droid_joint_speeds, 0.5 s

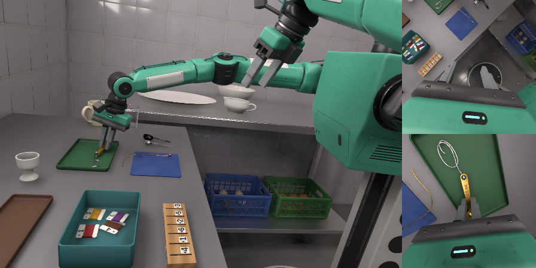R joints 90 0 -113 35 104 -65 128, 833 -39 26, 21 4 -98, 98 -7 21, 10. L joints 112 54 -76 135 105 -82 42, 413 140 314, 31 -31 -90, -69 -72 1, 60. Torso joints 617. Camera 529 775 376, -1 -95 -31, -99 -4 13

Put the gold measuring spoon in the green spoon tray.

[-0.01, -0.01, -0.01, -0.03, -0.02, -0.02, -0.01, 0.93, 0.00, 0.00, 0.00, 0.00, 0.00, 0.00, 0.00, 0.45, 0.000]
